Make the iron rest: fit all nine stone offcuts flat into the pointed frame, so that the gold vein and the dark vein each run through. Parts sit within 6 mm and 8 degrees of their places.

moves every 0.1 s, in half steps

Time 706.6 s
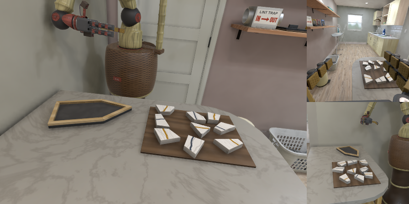C529 R467527457598507482483490402132e429431513

R500496502
R508498497501500504500
R517502491500502510500
R539512477501504516500
R562522461502504522500
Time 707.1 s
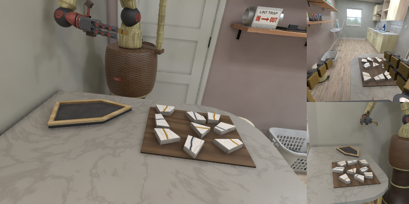C529 R473529453597516481482489402132e433429513

R577530450502506524500
R582538446502506524500
R584542443502506526500
R584542443502508526500
R582540446500508524500
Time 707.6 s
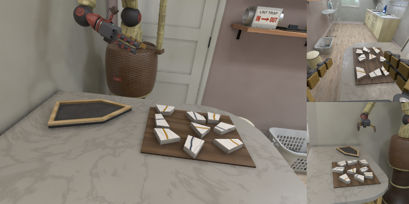C529 R495540437590537477481487403132e448427509

R582542446500508524500
R582542444500508524500
R582542444500510524500
R582542446500510526500
R582540446500508526500
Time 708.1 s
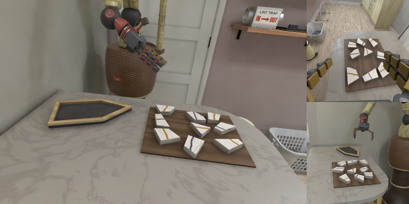C529 R518553421578557473478484404132e464429504

R578536446500508524500
R573532449498508525500
R562528457498508525500
R549520467498510525500
R536510476498510525500
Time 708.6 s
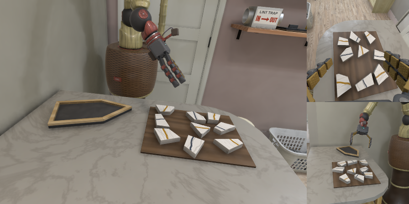C529 R535561409561572468475479405132e479432500

R526502483498508525500
R514500489499506518500
R507498495500504510500
R502496498499502504500
hold
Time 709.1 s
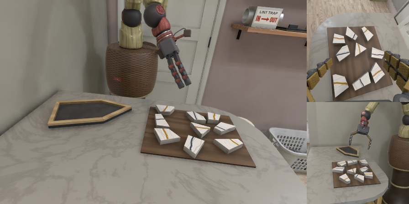C529 R538562406551579466474476406132e484431501

hold
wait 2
R499496504
R499494506
R497494509
hold
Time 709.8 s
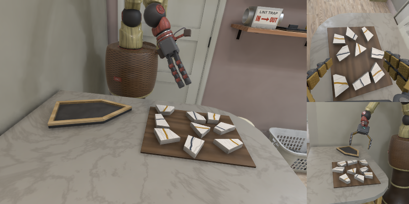C529 R538561407551579466474476406132e484430501

hold
hold
B502503500
B507514500
B513528500
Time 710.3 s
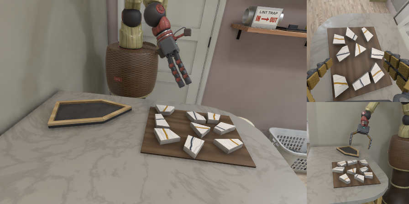C529 R539560406551579465474476407132e486431499

B518538500
B520541500
R502498500 B517535500
B511522500
hold
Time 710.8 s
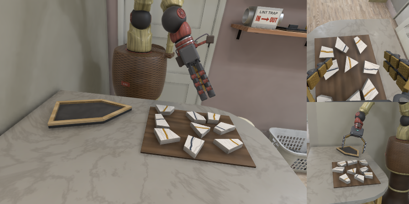C529 R554563388551579466474476406132e499430484

hold
hold
hold
hold
hold
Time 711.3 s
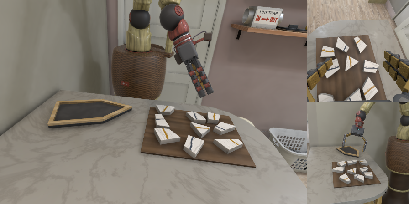C529 R553561390551579466474476406132e499431484

hold
hold
hold
hold
R494502511503498506460
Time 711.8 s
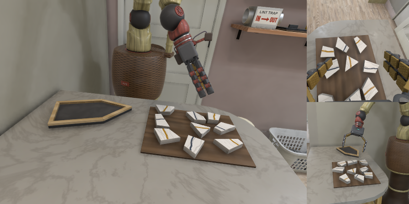C529 R553561390551579466474476406132e499431484

R481504521504494513460
R466512540506492521460
R452522555508490523500
R444532564508490525460
R440538567511488527460
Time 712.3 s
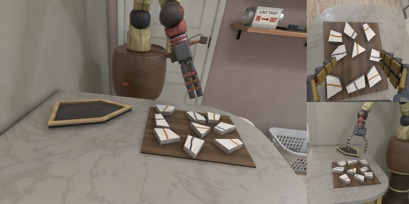C529 R543567401539589474485478404111e499427487

R442542567511488527460
R444546564510488525467
R446550562512488524500
R449550559512488524500
R458546550514488524500
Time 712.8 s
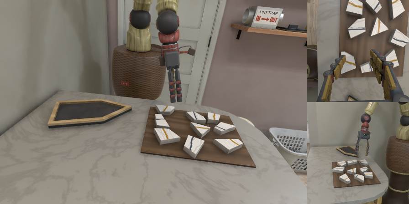C529 R530578415522596485499485401069e499428486

R468540538514488524500
R478530524514488524500
R485520517512488524500
R491510510509490517500
R495504507506494509500
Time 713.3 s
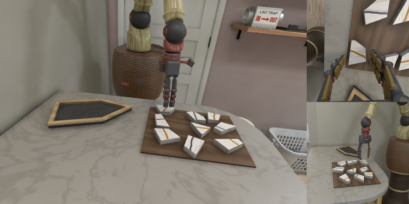C529 R524588423501600499513499401069e504433481

hold
hold
hold
R499514504
R499532504498502498500
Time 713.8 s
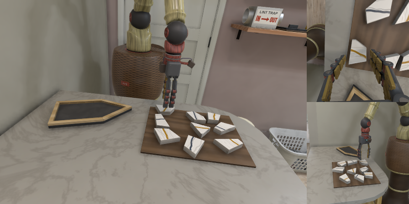C529 R524589423500600500514500401069e505434480

R499536504
R498526502498500500500
R498516502
R500510502
hold
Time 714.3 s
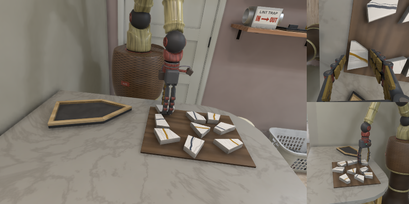C529 R524597423500600499513499401069e507438476

hold
R498496502500500500478
hold
hold
hold
hold
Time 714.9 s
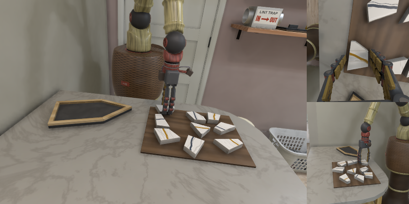C529 R524597423500600500513500401065e507438475

hold
hold
hold
hold
hold
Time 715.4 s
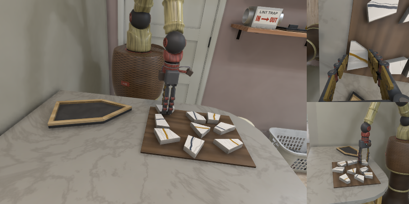C529 R524597423500600500513500401056e507438475

hold
hold
hold
hold
R498490502
R498480502
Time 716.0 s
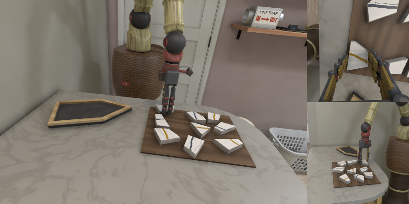C529 R524597423500600500513500401056e507438476

R500464502
R498452502500498500500
R492456501500490500500
R482470503500480500500
R466476502500472498500
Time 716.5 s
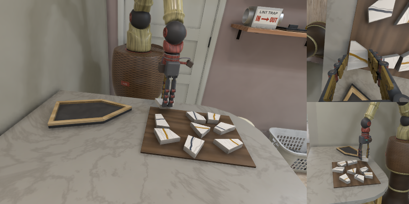C529 R522588423500600499521499402056e504433481

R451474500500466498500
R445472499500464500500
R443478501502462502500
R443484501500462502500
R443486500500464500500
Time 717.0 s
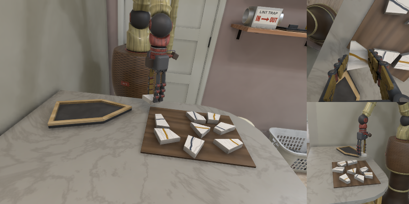C529 R508583423501600500552500415056e495429483

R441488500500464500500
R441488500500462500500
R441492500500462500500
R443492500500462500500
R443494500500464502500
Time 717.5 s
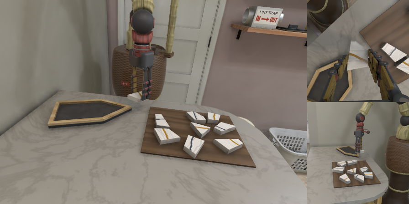C529 R492582422501600500578499438056e487428484

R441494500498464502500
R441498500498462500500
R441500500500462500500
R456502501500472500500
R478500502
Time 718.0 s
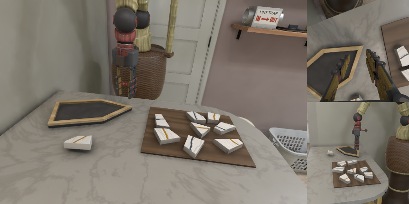C529 R477582421501600500594499466047e479428483

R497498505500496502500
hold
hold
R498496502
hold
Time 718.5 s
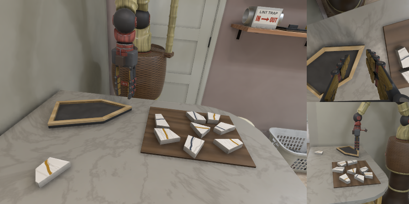C529 R477582421500600501595500468047e479428483

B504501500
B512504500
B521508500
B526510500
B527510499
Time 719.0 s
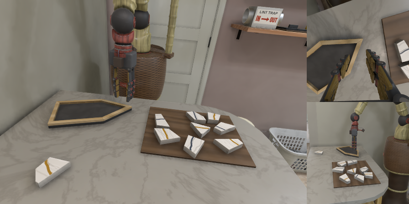C529 R477582413500600500595500468047e479429474

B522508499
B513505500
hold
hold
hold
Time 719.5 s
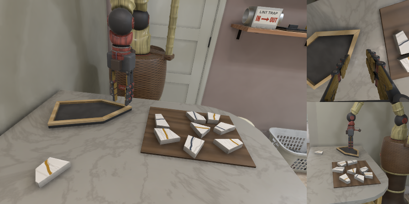C529 R476582407500600500595500468047e479428469

hold
hold
hold
hold
hold
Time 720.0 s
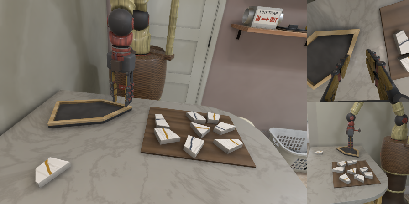C529 R476582406500600501595500468047e479428468

R492496491498502500524
R483498472496504501500
R469498449498506500500
R457496426500506500500
R450496411500508500500
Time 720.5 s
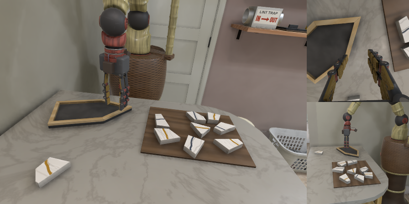C529 R470582396500600500593500464061e476432463

R448496407498508500500
R448496407498508500500
R448496407498508500500
R448500407498508500500
R445504406498508500500
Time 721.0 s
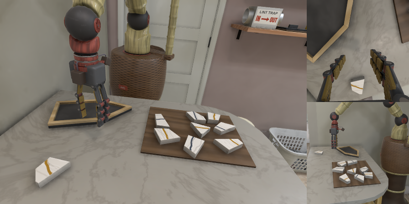C529 R456582370501600500590499457071e468446450

R446506408498508500500
R448508407498506502500
R451512413496506503500
R456516420496508501500
R465516437498508500500
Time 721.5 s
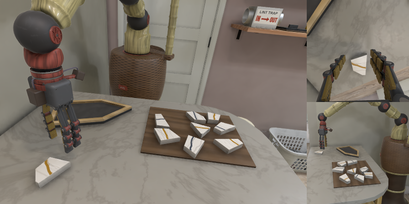C529 R442586345500600500587500451071e461467436

R472516452498508500500
R480516469496508501500
R487512482496506501500
R495506493498504500500
R498502498
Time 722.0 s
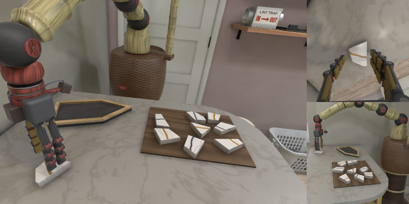C529 R437590336500600499584499446071e459479432

hold
R498498502
hold
hold
R500512502500502500500
R500528500
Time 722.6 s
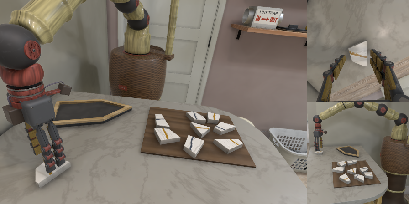C529 R437592335500600499584499445071e458480431

R498534502
R498524502498500500500
R499516504
R501508504
R501504504
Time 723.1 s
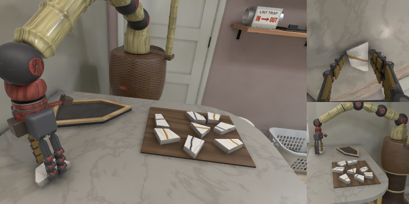C529 R437599335500600499583499445071e458485430

hold
R499498504500500500482
hold
hold
hold
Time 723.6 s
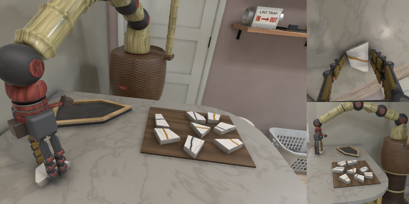C529 R437600335500600499583500445069e458485430

hold
hold
hold
hold
R501496504500500500493
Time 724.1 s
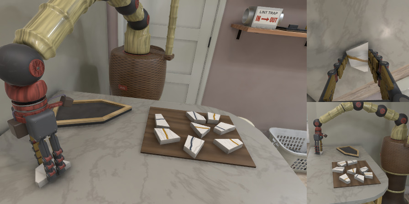C529 R437599335500600499583500445056e458485430

hold
R499496504500500500504
hold
hold
hold
hold
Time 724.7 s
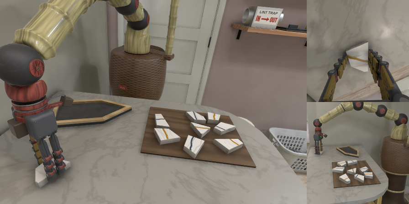C529 R437599335500600499583500445056e458485430

R500496502
hold
hold
hold
R499488504
R499476504
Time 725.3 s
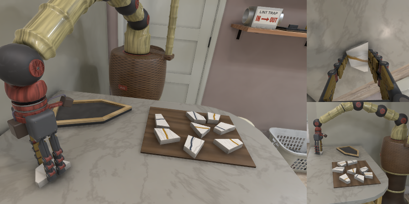C529 R437599335500600499583500445056e458485430

R499454504
R501438506498502500500
R502444512498510500500
R504466522500520500500
R504478534502528500500
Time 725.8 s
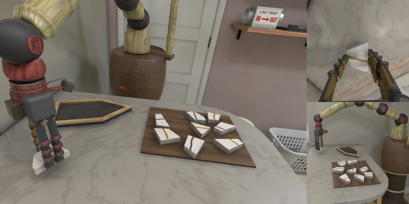C529 R438589337500600498579499439056e459475433

R505476544502534500500
R509476553500538500500
R510478557500538500500
R510480557500536500500
R510484557502538500500
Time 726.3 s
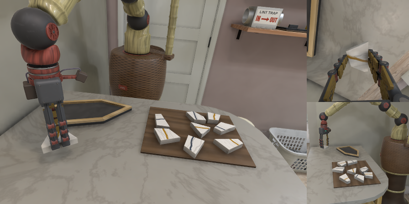C529 R440584349499600498557499418056e461461440

R509488555502538500500
R509488555502536500500
R509488555500536500500
R510490557500538500500
R510490559500538500500
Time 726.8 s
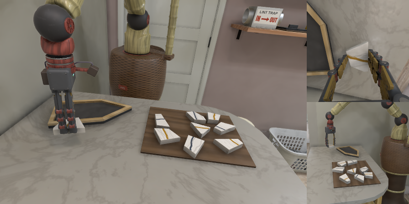C529 R443582365499600499521499402056e462450448

R508492558502538500500
R507494556502538500500
R509494555500536500500
R510494557500536500500
R510494557500538500500
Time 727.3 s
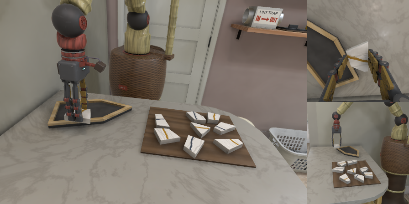C529 R446582379499600499486499401056e464441456

R510494557502538500500
R510496557502536500500
R509498555500536500500
R509500555500538500500
R510500557502538500500
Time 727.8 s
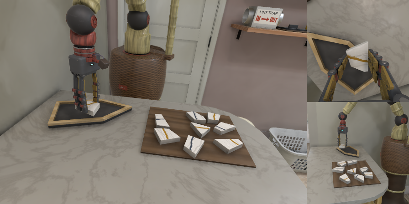C529 R449582394499600500452499412056e465435463

R510498557502538500500
R510500557500536500500
R510502557500536500500
R509504555500538500500
R509506555502538500500
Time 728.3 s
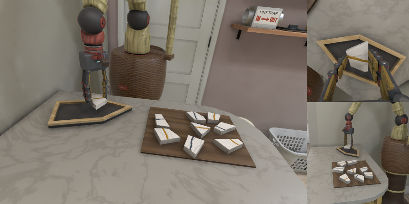C529 R451583407499600500427499432056e466430469

R509508551502538500500
R506508546500538500500
R505508540500536500500
R505508532500536500500
R503504520500538502500
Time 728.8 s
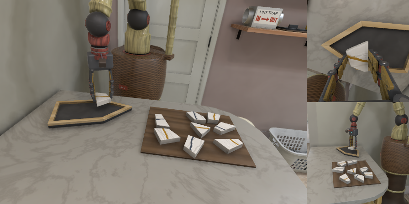C529 R454587420500600501406500465056e467429473

R500502514500536502500
R500500510500524500500
R499500506500512500500
Re495496485
R501496504
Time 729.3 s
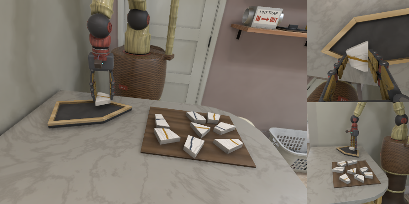C529 R454588421499600501401499484056e467429472

hold
hold
R500502502498500498500
R500510502495500497500
R499518504
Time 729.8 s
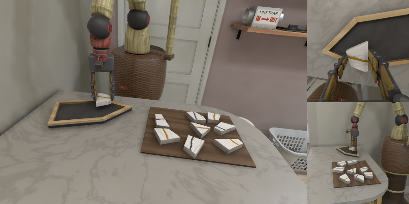C529 R454590421500600500401500483056e466429471

R499520504
R498518502
R500514502
R499510504
R499506506498500500500
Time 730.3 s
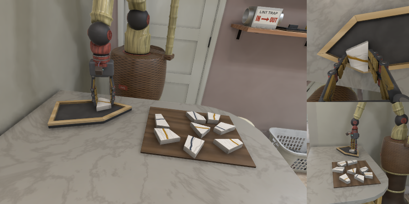C529 R454595422500600500401500483056e465432468

hold
R499500504500500500510
R499498504500500500505
hold
hold
